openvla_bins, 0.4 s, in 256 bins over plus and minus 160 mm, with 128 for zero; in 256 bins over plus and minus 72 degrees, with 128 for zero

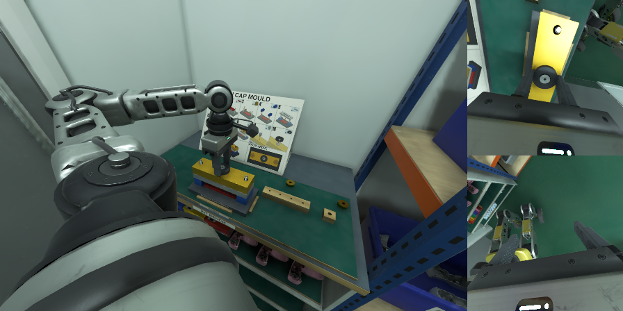R 294 311 -96, 0 82 58, 53 49 -69, 110. L -34 34 478, 0 82 58, -47 51 -72, 44. Base. Head 58 35. Camera 1251, 0 -82 -58

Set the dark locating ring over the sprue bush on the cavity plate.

128 128 128 128 128 128 255 128 130 130 128 128 128 78 128 128 128 128 128
